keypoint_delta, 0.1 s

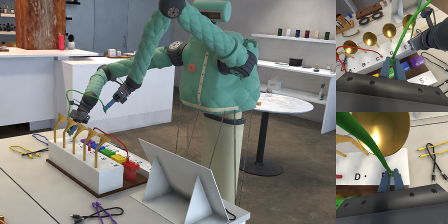R -486 618 1870, -39 77 -50, -79 -1 61, 12. L -296 469 1854, -65 66 -38, -20 34 92, 12. Base. Camera 780, 2 25 97, 100 -6 0

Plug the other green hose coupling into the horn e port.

R501502501490500506509500492 L500500500502496489497504511 B500500500
